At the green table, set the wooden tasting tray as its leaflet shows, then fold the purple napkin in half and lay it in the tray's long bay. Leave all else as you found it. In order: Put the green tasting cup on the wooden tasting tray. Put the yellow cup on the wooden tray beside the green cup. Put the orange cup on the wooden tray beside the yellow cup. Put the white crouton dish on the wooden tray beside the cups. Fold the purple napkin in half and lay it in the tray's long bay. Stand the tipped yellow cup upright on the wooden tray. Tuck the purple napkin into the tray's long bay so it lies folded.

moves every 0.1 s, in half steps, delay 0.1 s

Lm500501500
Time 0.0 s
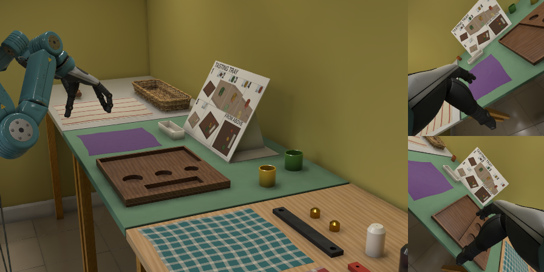C517 R412595624500600500586500552096t515488623i521606624m504606625e383593556 L369602694500600500414500449096t515512623i521394624m504394625e298576731

R512496508t500506501i500494501m500494500 L494494514500496500500t500494501i500506501m500506500
R532490520t500510501i500490501m500489500 L486488536500492500500t500489501i500511501m500512500
R552476528t500507502i500495501m500496500 L478480564500488500500t500489501i500512501m500512500
R566460528t500502500i500499500m500499500 L470472584500482500500t500488500i500511500m500512500
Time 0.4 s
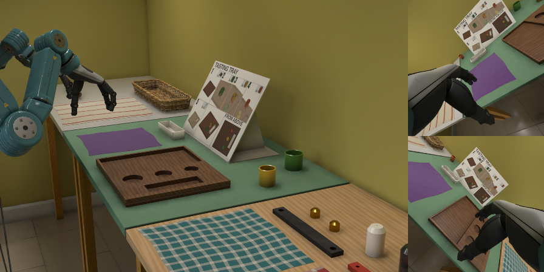C517 R417593627500600500586500551087t515496624i521597626m504598625e385592558 L367601699500600500416500445086t515504624i521404626m504403625e296575733

R582458514t500501500i500499500m500500499 L464466596500480500500t500496500i500502500m500501500
R596472494t500507501i500495501m500496500 L464466600500478500500t500490500i500505500m500503500
R602488480t500501500i500499500m500498500 L466466596500480500500t500497500i500503500m500503500e436444530
R606496476t500502500i500499500m500498500 L468470588500482500500t500494500m500503500e442446524
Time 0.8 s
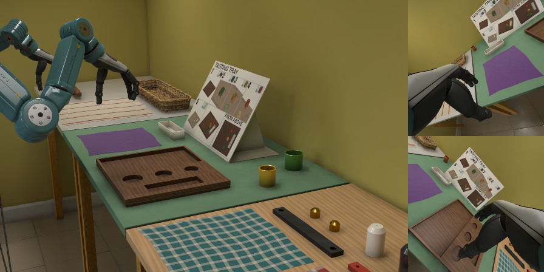C517 R437586627499600500586501552081t515500625i521595626m504597625e396584563 L359593722500600500426500432067t515493625i521412626m504410625e279563742

R606498476t500508500i500495500m500497500 L472474572500484500500t500488500i500507500m500506500e454456516
R606500478t500499500i500501500m500499500 L480482554500488500500t500501500i500500499m500501500e468468508
R600500478t500505500i500496500m500497500 L488488534502492500500i500498500
R594500480t500495499i500502499m500501500
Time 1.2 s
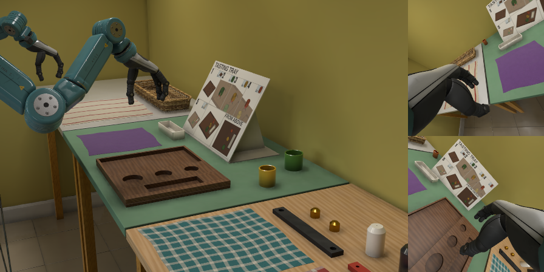C517 R457586623499600500586501552078t515502625i521594626m504595625e400579563 L355589734500600500433500426060t515488625i521415625m504413625e272557744

R576502484m500501500 Li500499500
R556502488
R534500492 Lt500501500
L500500500
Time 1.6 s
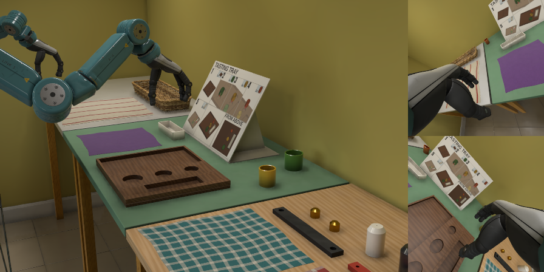C517 R472586620499600500586501552081t515499624i521595625m504595625e406572565 L354588734500600500433500426066t515493625i521413625m504412625e271556744

hold
hold
R500502500 L500502500
R500510500e500510500 L500510500e502516498
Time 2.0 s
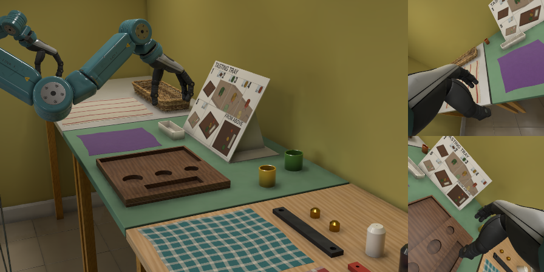C517 R473586620500600500586500552082t515499624i521595625m504595625e406572565 L354589734500600500433500426066t515493625i521413625m504412625e271556744

R500524502e502526500 L500524500e504536498
R500540502e504542500 L502538500498500502500e506552498
R502550500e504548498 L502548500e504558498
R502554500e502552498 L502552502e502560496
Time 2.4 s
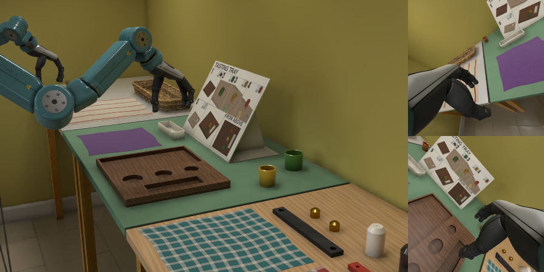C517 R473592620500600500586500552082t515499624i521595625m504595625e406577565 L354595734499600499433499426066t515493625i521413625m504412625e272562744

R500548500e504550498 L500548500e500556498
R500546500e504548498 L500546500e502552500
R500544500e506546498 L500544500e502550500
R500542500e506546498 L500542500e502548502
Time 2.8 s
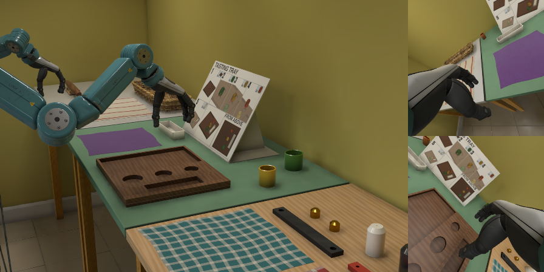C517 R473603620500600500586500552082t515499624i521595625m504595625e406588564 L354605735499600499433499426066t515493625i521413625m504412625e272574743

R500540500e508546500 L500540500e504548502
R500540500e508546500 L500542500e504550502
R500540500e508546498 L500540500e504550502
R500540500e508546498 L500540500e504550502
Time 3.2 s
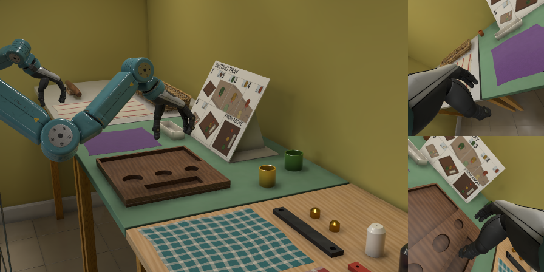C517 R473613620500600500586500551082t515499624i521595625m504595625e408601564 L354615735500600499433499426066t515493625i521413625m504412625e273588744

R500538500e508546498 L500538500e504550502
R500530500e510542498 L498532500e506550502
R498516500e510530498 L498518498e508540502
R498502498 L500504500502500500500e506522500
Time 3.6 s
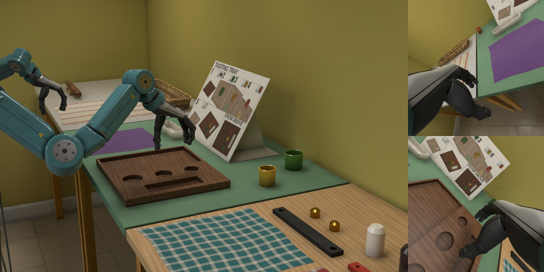C517 R473619620500600500586500552082t515499624i521595625m504595625e409608563 L354622735500600499433499426066t515493625i521413625m504412625e274596744

L500498500
hold
hold
hold
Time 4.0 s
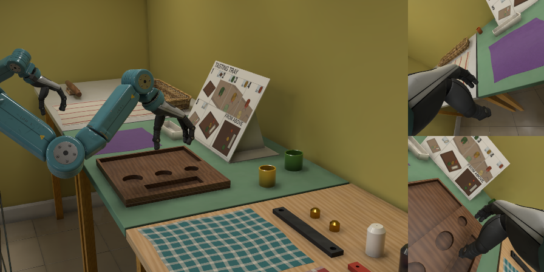C517 R473619620500600500586500551082t515499624i521595625m504595625e410609563 L354621734500600500433500426066t515493625i521413625m504412625e274598744

B502498501
B508493503
B516485506
B525477509
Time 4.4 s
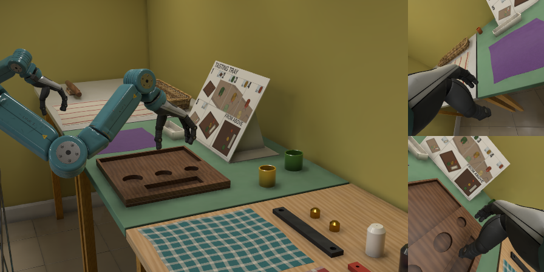C517 R475619620500600500585500552082t515499624i521595625m504595625e412609563 L356621734500600500434500425066t515493625i521413625m504412625e276598743

L504500500500500500500 B533470512
B540465515
B545461517
B547458517
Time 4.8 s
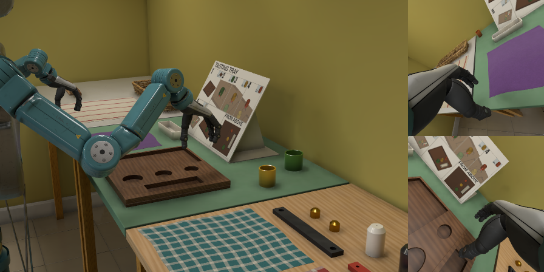C517 R495619623500600500583500555082t515499624i521595625m504595625e432609564 L372621733500600500437500423066t515493625i521413625m504412625e289598739

B547457517
B546459517
B543462516
B538466514
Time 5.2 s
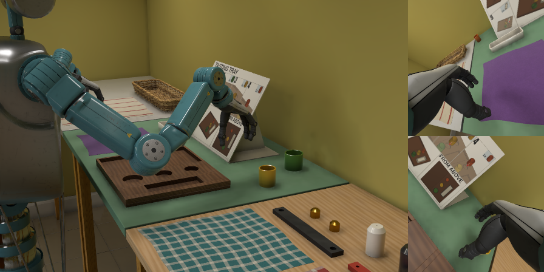C517 R522619629500600500580500560082t515499624i521595625m504595625e462609566 L393621731500600500441500419066t515493625i521413625m504412625e310598733

B532472512
L498500498 B524479509
B516486506
hold
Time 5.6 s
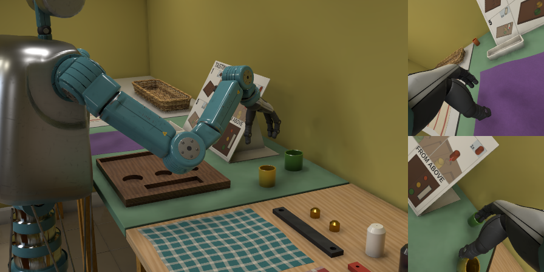C517 R539619633500600500578500562082t515499624i521595625m504595625e483609568 L406622731500600500444500417066t515493625i521413625m504412625e325598730

hold
hold
hold
hold
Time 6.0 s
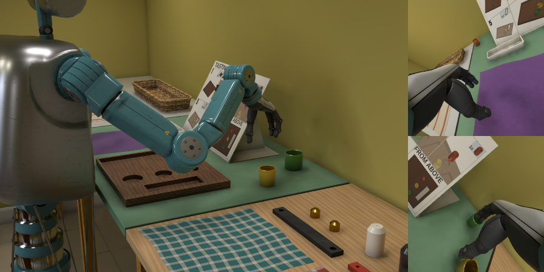C517 R539619633500600500578500562082t515499624i521595625m504595625e485609569 L406622731500600500444500417066t515493625i521413625m504412625e326598730

hold
hold
R520506508
R544512518
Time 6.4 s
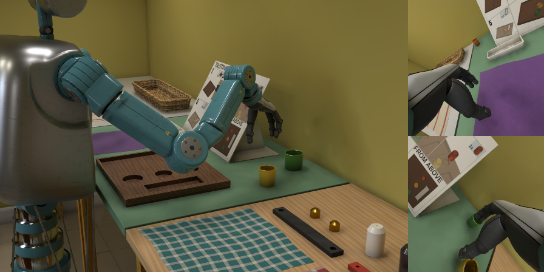C517 R540619633500600500578500562082t515498624i521595625m504595625e485609569 L407622731500600500444500417066t515493625i521413625m504412625e326598730

R568520530
R582524536
R582522536
R576520534
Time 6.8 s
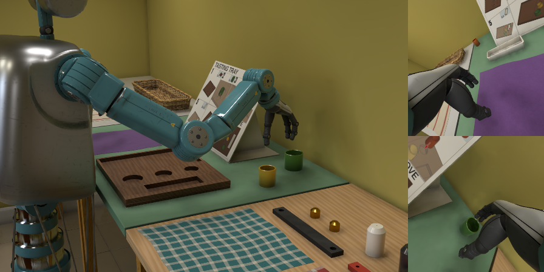C517 R555623640499600500578501563082t515498624i521595625m504595625e489604577 L407622731500600500444500417066t515493625i521413625m504412625e326598730

R560516526
R542512518
R522506510
hold
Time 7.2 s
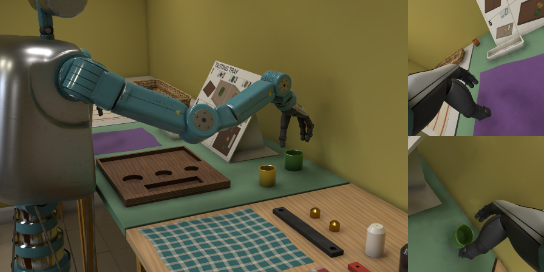C517 R566626645499600500578501562082t515498624i521595625m504595625e492596587 L407622731500600500444500417066t515493625i521413625m504412625e326598730

hold
hold
R500518502t500505500i500494500m500495500 L500490500
R500536504500500498500 L498478500
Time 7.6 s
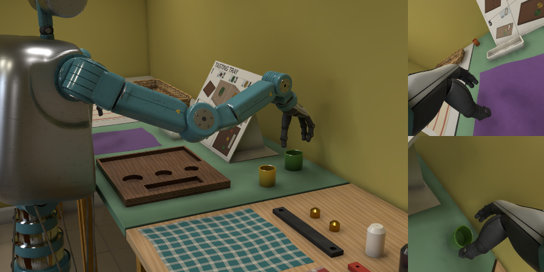C517 R566628645500600500578500562079t515500624i521593625m504594625e492595588 L407621731500600500444500417066t515493625i521413625m504412625e327598730

R500550504t500505500i500494500m500495500 L500476500
R500552502t500505500i500494500m500495500 L500480498
R500546500t500505500i500494500m500495500 L500488500
R500534498t500504500i500494500m500495500
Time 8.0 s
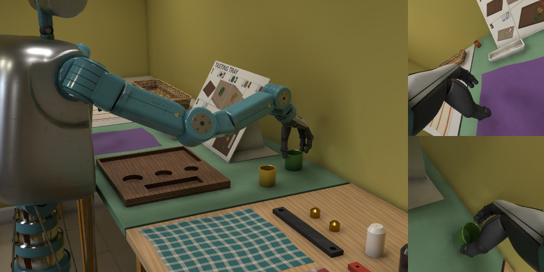C517 R566638645501600500578500563065t515506624i521585625m504587625e490599588 L407617731500600500444500417066t515493625i521413625m504412625e328597731

R500518500t500504500i500494500m500495500
R500506500t500504500i500495500m500495500
Rt500499500i500495500m500495500 L500500500
Rt500499500i500495500m500495500
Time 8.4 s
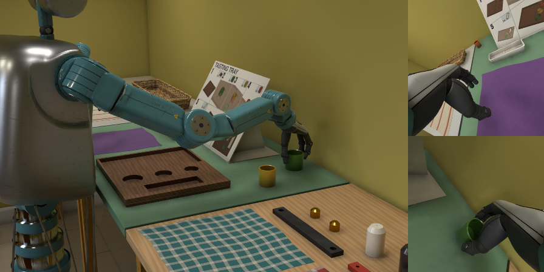C517 R566640645501600500578499563056t515509624i521579625m504582625e490600588 L407617731500600500444500417066t515493625i521413625m504412625e328597731

Ri500501500m500495500
Ri500502500m500495500
Rm500495500
Rt500503500i500498500m500499500
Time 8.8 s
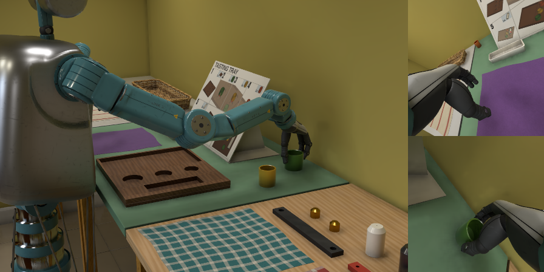C517 R566640645501600500578500562055t515508624i521579625m504577625e490600588 L407617731500600500444500417066t515493625i521413625m504412625e328597731

Rt500511499i500493499m500498499
Rt501519499i500489499m500496499
R500496500t501519498i500489498m500494498
R500486500t501520498i499487498m500492498
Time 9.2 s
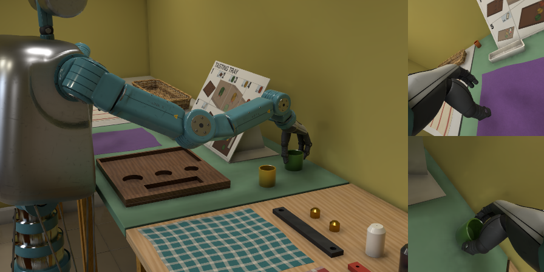C517 R566640645501600500578500563051t515511624i521577625m504576625e490600588 L407617731500600500444500417066t515493625i521413625m504412625e328597731

R500464500
R498444500500498500500
R488430498500488500500
R476426496500476500500
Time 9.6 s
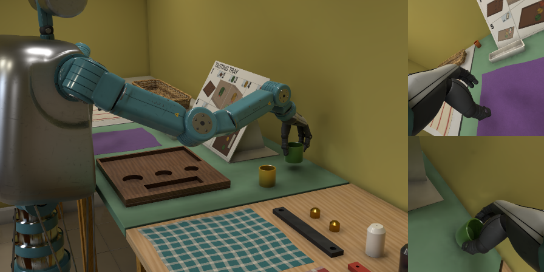C517 R566632645501600500577500564051t515510624i521576625m504576625e491598588 L407617731500600500444500417066t515493625i521413625m504412625e328597731

R456438492500468500500
R438456488500464502500
R426476488500462502500
R422488486500462502500
